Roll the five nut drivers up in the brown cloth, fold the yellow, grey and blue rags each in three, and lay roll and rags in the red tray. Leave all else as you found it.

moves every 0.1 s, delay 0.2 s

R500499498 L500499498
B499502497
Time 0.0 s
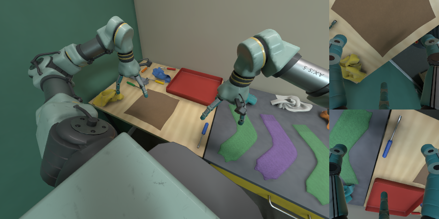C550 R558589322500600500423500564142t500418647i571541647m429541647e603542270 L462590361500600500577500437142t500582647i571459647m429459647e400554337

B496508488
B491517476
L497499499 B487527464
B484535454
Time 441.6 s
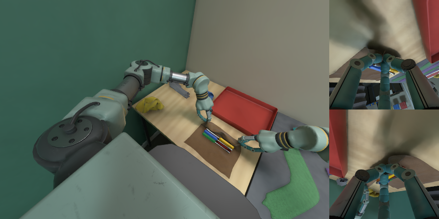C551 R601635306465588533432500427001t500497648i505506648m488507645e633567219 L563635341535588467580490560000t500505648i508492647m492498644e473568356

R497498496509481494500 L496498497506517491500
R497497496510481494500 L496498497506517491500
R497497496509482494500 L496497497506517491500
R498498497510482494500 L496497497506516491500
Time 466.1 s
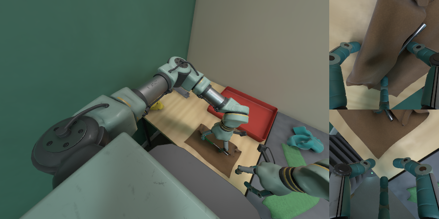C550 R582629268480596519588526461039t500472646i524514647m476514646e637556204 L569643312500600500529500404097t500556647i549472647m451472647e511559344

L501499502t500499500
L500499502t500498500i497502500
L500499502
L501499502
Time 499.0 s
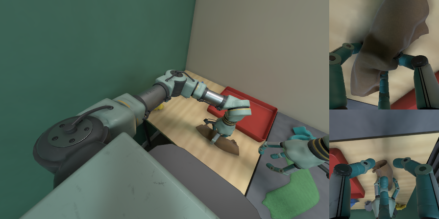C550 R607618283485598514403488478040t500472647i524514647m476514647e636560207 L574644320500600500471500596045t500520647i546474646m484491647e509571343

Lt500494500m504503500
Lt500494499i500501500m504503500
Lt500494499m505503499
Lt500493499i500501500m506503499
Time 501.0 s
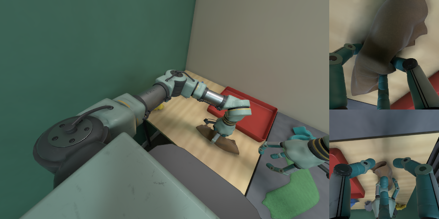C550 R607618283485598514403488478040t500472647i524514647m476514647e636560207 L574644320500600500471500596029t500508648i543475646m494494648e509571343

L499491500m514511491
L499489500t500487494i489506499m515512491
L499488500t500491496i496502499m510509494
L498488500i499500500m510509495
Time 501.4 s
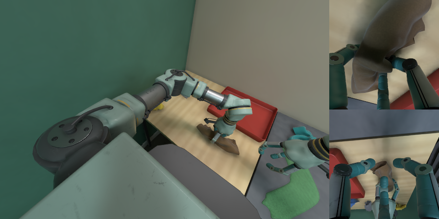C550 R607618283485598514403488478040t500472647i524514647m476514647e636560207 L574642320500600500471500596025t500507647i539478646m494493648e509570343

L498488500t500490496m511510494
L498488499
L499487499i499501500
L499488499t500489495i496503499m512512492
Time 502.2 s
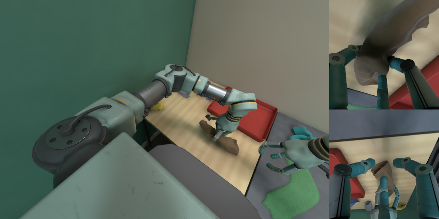C550 R607618283485598514403488478040t500472647i524514647m476514647e636560207 L574635320500600500471500596023t500505648i537478646m495491649e509566344

Li490506498m519517487
Lt500484491m519518486
Li491505498m519518486
hold
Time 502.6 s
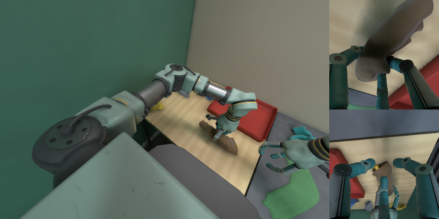C551 R607618283485598514403488478040t500472647i524514647m476514647e636560207 L574635320500600500471500596020t500505649i533481646m495491650e509565344

hold
hold
hold
hold
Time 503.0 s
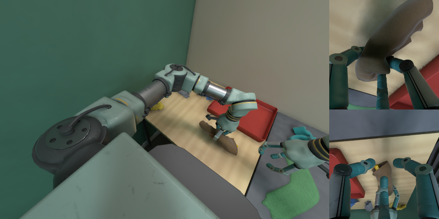C550 R607618283485598514403488478040t500472647i524514647m476514647e636560207 L574635320500600500471500596019t500505649i532481646m495491650e509565344

hold
hold
hold
hold
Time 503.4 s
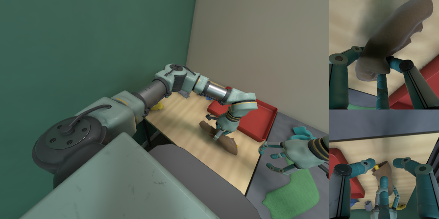C551 R607618283485598514403488478040t500472647i524514647m476514647e636560207 L574635320500600500471500596019t500505649i532481646m495491650e509565344

hold
hold
hold
hold
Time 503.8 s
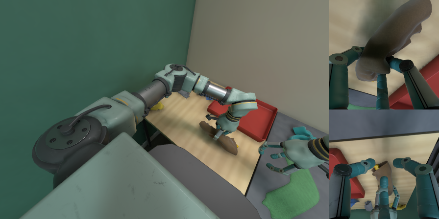C551 R607618283485598514403488478040t500472647i524514647m476514647e636560207 L574635320500600500471500596019t500505649i532481646m495491650e509565344

hold
hold
hold
hold
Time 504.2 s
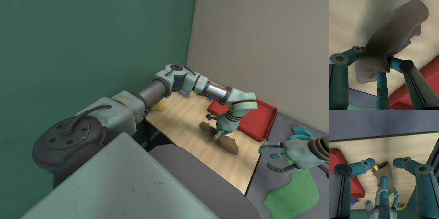C551 R607618283485598514403488478040t500472647i524514647m476514647e636560207 L574635320500600500471500596018t500505649i531482646m495491650e509565344

hold
hold
hold
hold
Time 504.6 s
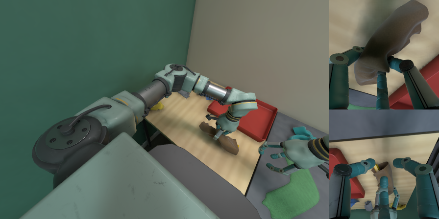C551 R607618283485598514403488478040t500472647i524514647m476514647e636560207 L574635320500600500471500596018t500505649i531483646m496491650e509565344

hold
hold
hold
hold
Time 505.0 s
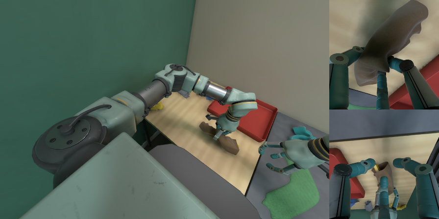C551 R607618283485598514403488478040t500472647i524514647m476514647e636560207 L574635320500600500471500596018t500505649i531483645m496491650e509565344

hold
hold
hold
hold
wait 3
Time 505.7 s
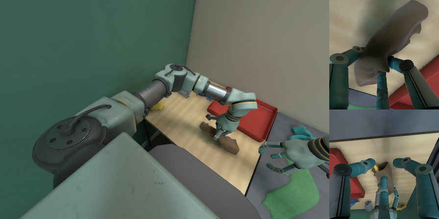C551 R607618283485598514403488478040t500472647i524514647m476514647e636560207 L574635320500600500471500596018t500505649i531483645m496491650e509565344

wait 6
L499502500
L499506499
L499509499
L499510499
L499510499
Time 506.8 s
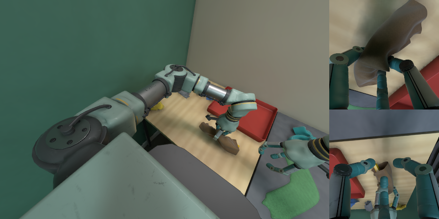C550 R607618283485598514403488478040t500472647i524514647m476514647e636560207 L574636320500600500471500596018t500505649i531483645m496491650e509566344

L499512499
L498513499
L498513499t500485492i496502499m517517488
L498508500i496503499m518518487
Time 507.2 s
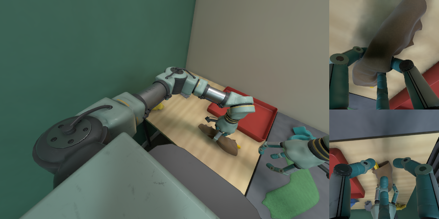C550 R607618283485598514403488478040t500472647i524514647m476514647e636560207 L575640319500600500471500596017t500505649i530482645m496491650e509568343

Lt500485491i497503499m518519486
hold
hold
Lt500485492
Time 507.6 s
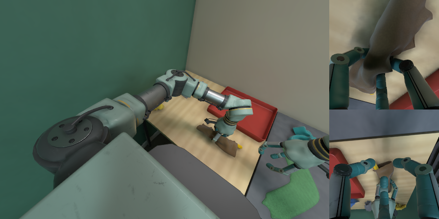C550 R607618283485598514403488478040t500472647i524514647m476514647e636560207 L575643319500600500471500596015t500504648i528484644m498489649e510571343

hold
hold
hold
hold
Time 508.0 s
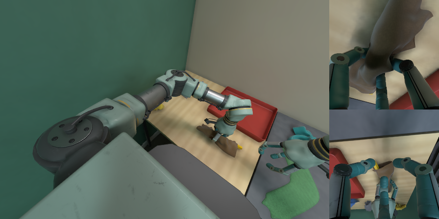C550 R607618283485598514403488478040t500472647i524514647m476514647e636560207 L575643319500600500471500596015t500504648i528485644m498489649e509571343

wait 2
L498500499m518518487
Lt500498497i502498501m507511493
L497501499t500529503i515490503m477495501
L497501498t500554501i526484502m457482500
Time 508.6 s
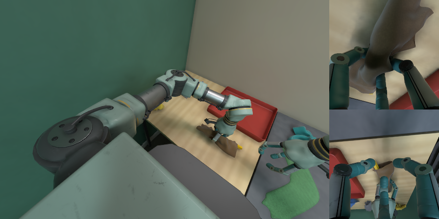C550 R607618283485598514403488478040t500472647i524514647m476514647e636560207 L575643319500600500471500596015t500503648i528485644m498489649e509571343

Lt500557499i525485501m451476500
L497500499t500548494m452476494
L497500499t500524494m464483491
L497499498t500506498m480492493
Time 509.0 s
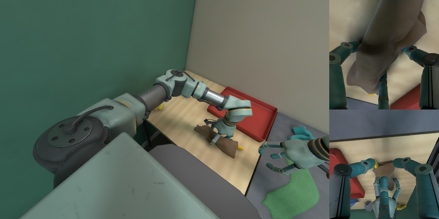C550 R607618283485598514403488478040t500472647i524514647m476514647e636560207 L574644319500600500471500596094t500556649i552470647m460474650e509571343

L497498498t500497501m498500500
L497498498i501499500m506503503
L497498498m508504503
L497499498m505502502
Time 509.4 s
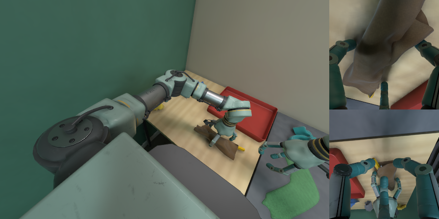C551 R607618283485598514403488478040t500472647i524514647m476514647e636560207 L574644318500600500471500596122t500568646i556468647m436464644e509571343

hold
L497499499
L497499499
L497499498
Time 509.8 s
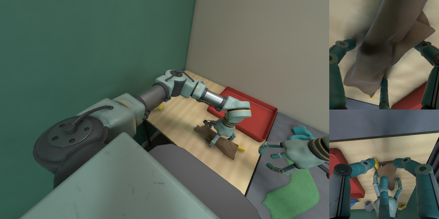C550 R607618283485598514403488478040t500472647i524514647m476514647e636560207 L573644318500600500471500596117t500567646i557467647m442467647e508571343

L497499498
L497499498
L497499498t500498501i496502501m504502501
L497499498t500494501i492505501m509505501
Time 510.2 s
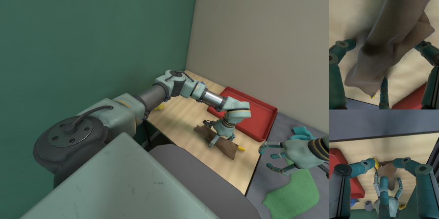C550 R607618283485598514403488478040t500472647i524514647m476514647e636560207 L573644317500600500471500596117t500567646i557467647m442467647e508571343

Lt500492501i490506501m510506501
L497499498t500494500
Li497502500m503502500
L497499498
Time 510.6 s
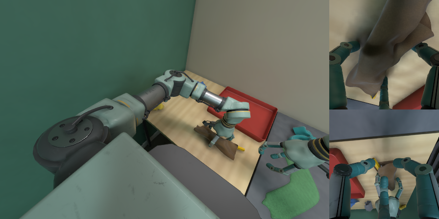C550 R607618283485598514403488478040t500472647i524514647m476514647e636560207 L572644317500600500471500596101t500560647i549472648m450471648e508571343

Lt500499500i500500499
L497498498m501500499
L497498498t500498500
L497499498
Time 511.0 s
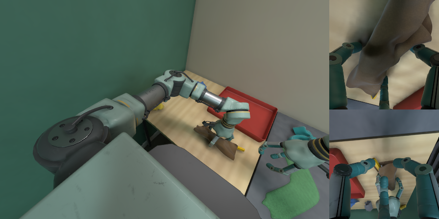C550 R607618283485598514403488478040t500472647i524514647m476514647e636560207 L572644316500600500471500596097t500559647i547473647m452473648e508572343

L497499498t500497500i499500500m501500500
L497499498
L497499498
L497499498
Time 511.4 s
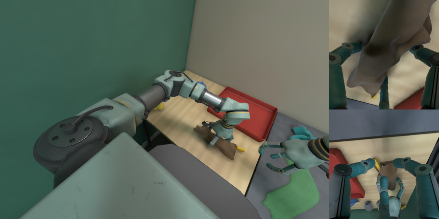C550 R607618283485598514403488478040t500472647i524514647m476514647e636560207 L571644315500600500471500596095t500557647i547473647m452473647e507572343

L497499498
hold
hold
L498499499
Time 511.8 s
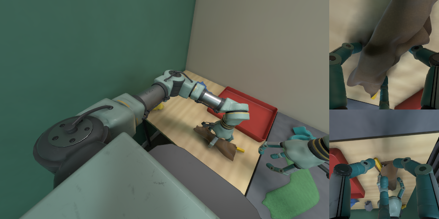C550 R607618283485598514403488478040t500472647i524514647m476514647e636560207 L571644315500600500471500596094t500556647i547473647m452473647e507572344

hold
hold
hold
hold
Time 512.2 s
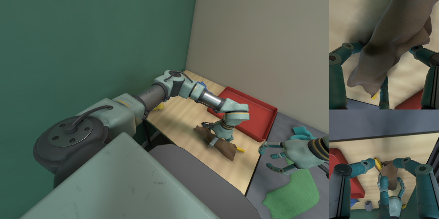C550 R607618283485598514403488478040t500472647i524514647m476514647e636560207 L570644315500600500471500596094t500556647i547473647m452473647e507572344

hold
hold
hold
hold
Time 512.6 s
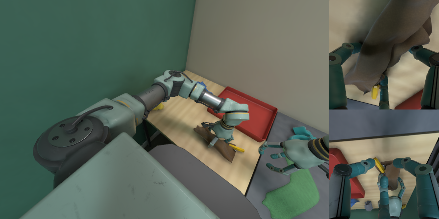C550 R607618283485598514403488478040t500472647i524514647m476514647e636560207 L570644315500600500471500596094t500556647i547473647m452473647e507572344

hold
hold
hold
hold
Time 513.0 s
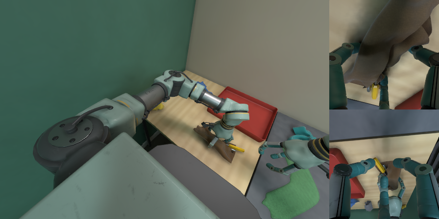C550 R607618283485598514403488478040t500472647i524514647m476514647e636560207 L570644315500600500471500596094t500556647i547473647m452473647e507572344

L500495502
L502492503
L502487504
L501484502
L500481502
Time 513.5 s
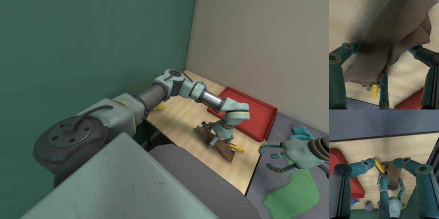C550 R607618283485598514403488478040t500472647i524514647m476514647e636560207 L571643315500600500471500596094t500556647i547473647m453473647e507571344

L500480501
L499480501
L499481500t500508500i508496500m492496500
L499483500t500511500i511494500m490494500
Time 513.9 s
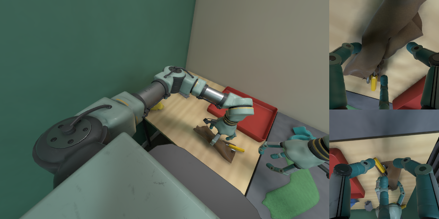C550 R607618283485598514403488478040t500472647i524514647m476514647e636560207 L572637316500600500471500596094t500555647i547473647m453473647e508567344

L499487500
hold
L498496500
L498498500
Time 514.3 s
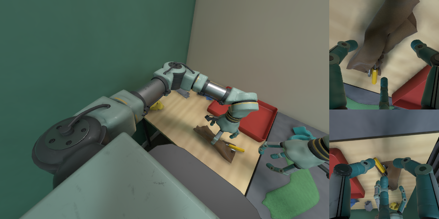C550 R607618283485598514403488478040t500472647i524514647m476514647e636560207 L572632316500600500471500596113t500565647i556468647m444468647e508563345

hold
hold
hold
L496497503499501499500t500495500i497502500m503502500
L492495506499503498500t500487500i491506500m509505500
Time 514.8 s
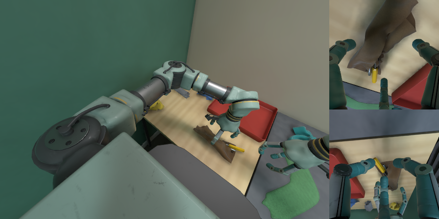C550 R607618283485598514403488478040t500472647i524514647m476514647e636560207 L572631316500600500471500596116t500566647i557467647m443467647e508563345

L485491511498506497500i491506500m509505500
L480489515498509496500i491505500m509505500
L476486520497510496500t500497500i490505500m510506500
L474485522496512495500t500498500i490505500m510506500
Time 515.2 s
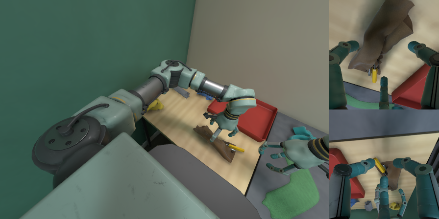C550 R607618283485598514403488478040t500472647i524514647m476514647e636560207 L569630318502600499474502597099t500556647i551471647m450471647e504562347

L473484523496512495500t500496500i490506500m510506500
L473485523496513494500t500493500i490506500m510506500
L472486523497514494500t500491500i489506500m511506500
L471488523497515493500t500489500i489506500m511506500
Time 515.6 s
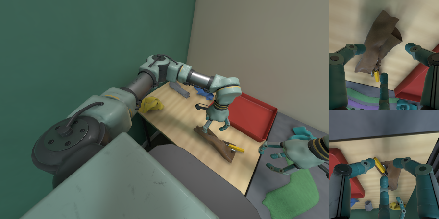C551 R607618283485598514403488478040t500472647i524514647m476514647e636560207 L561625326507600494488507599080t500552647i540477647m460477647e491560353

L470490522498516493500t500488499i490506499m510506499
L470491522498517493500t500487499i495503499m505503499
L470492522498517492500t500496499
L471492522498517492500t500496499i494504498m506504498
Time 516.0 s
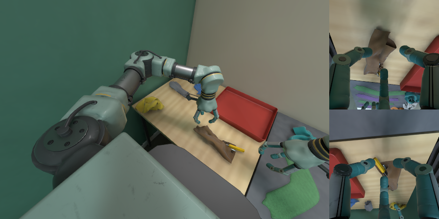C551 R607618283485598514403488478040t500472647i524514647m476514647e636560207 L551621334514598488507511599053t500540647i528484647m473484647e475558357

L473493520498516493500t500497500i499501500m501501500
L476493518499515494500
L481494514499511495500t500497501
L487496509499508496500t500499500i498501500m502501500
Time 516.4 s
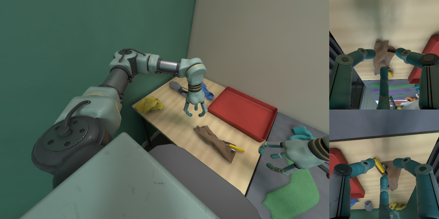C551 R607618283485598514403488478040t500472647i524514647m476514647e636560207 L542618342520596482529511595040t500532646i523487645m477487645e459558358

L493498504t500495499i492504498m507504498
Lt500498500i498501500m502501500
Li503499501m497498501
L499498499
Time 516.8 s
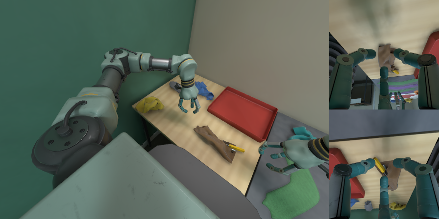C551 R607618283485598514403488478040t500472647i524514647m476514647e637560207 L536617346523595478541511591037t500529646i522487646m478488646e452557357

hold
Li501499500m499499500
hold
L500499499
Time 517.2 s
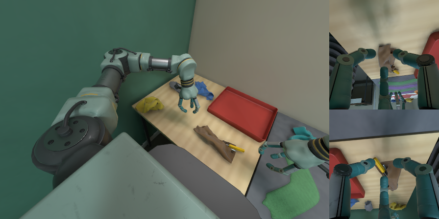C551 R607618283485598514403488478040t500472647i524514647m476514647e636560207 L536617346523595478541511591040t500528647i524487647m476486647e452557357

hold
L501499498
hold
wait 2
R498502503499500499500t500503500i497499500m502499500
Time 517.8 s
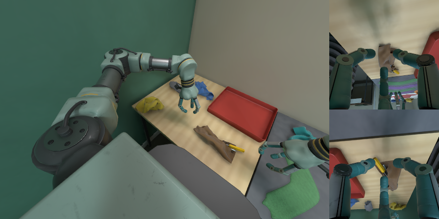C551 R607618283485598514403488478040t500472647i524514647m476514647e637560207 L537617345523595478541511591040t500528647i524486646m476486646e452557357

R496505508498500498500t500504499i496498499m505497499
R492510516496500496500t500502500i498499500m502499500
R490513521495501494500t500503499i496498499m504497499 L499499500
R488515525494501493500t500500501i500500501m499500500
R488516526494501493500
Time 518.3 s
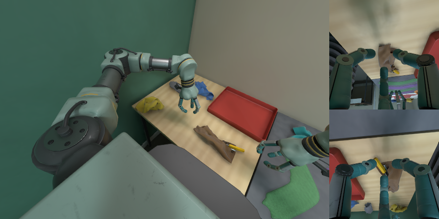C550 R606620285487598511403490479033t500475646i522513646m479512646e636561212 L537617345523595478541511591040t500528647i524486646m476486646e452557358

R488517525494501493500
R489518524495501494500
R490521520496500495500
R492523515498500497500
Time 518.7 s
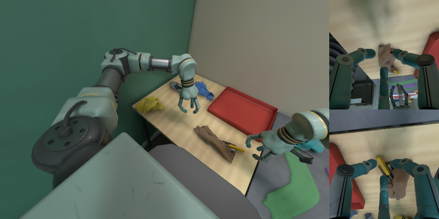C551 R603626294495600504402496480033t500475647i522513647m479512646e632562227 L536617345523595478541511591040t500528647i524486646m476486646e452557357

R495521509
R497515505
R498507502
R499502500
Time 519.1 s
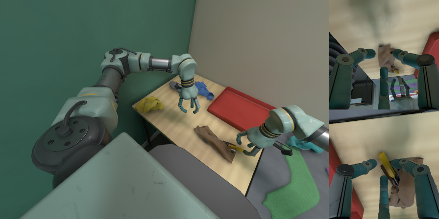C551 R600634300500600500402500481034t500475647i522513647m478512646e628565236 L536617345523595478541511591040t500528647i524486646m476486646e452557357

hold
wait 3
R501499498
hold
hold
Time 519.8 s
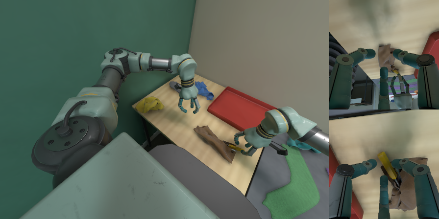C551 R599636301500600500402500481034t500475647i522513647m478512646e627567237 L536617345523595478541511591040t500528647i524486646m476486646e452557357

hold
R500502500500501500500t500498499i502501499m498501500
R501504501500502500500
R501507502500503500500
R500508502t500499500i501500500
